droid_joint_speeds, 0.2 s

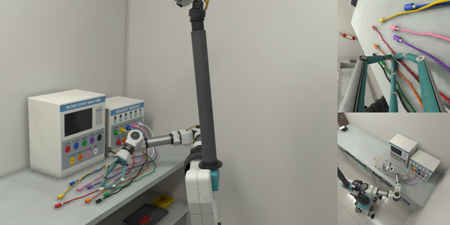R joints 97 89 -96 112 -47 50 -66, 519 -229 914, 30 73 -61, -24 -57 -79, 7, tips 0 -11 198, 9 2 197, -9 4 197. Torso joints 223. Base. Camera -2 1280 1660, 15 -96 -23, -98 -17 6

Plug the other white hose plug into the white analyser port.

[0.00, 0.00, 0.00, -0.01, 0.01, 0.01, -0.01, 0.89, 0.000, -0.015, 0.006, 0.029, 0.020, 0.010, -0.023, 0.013, 0.010, 0.000, 0.000, 0.000, 0.00]
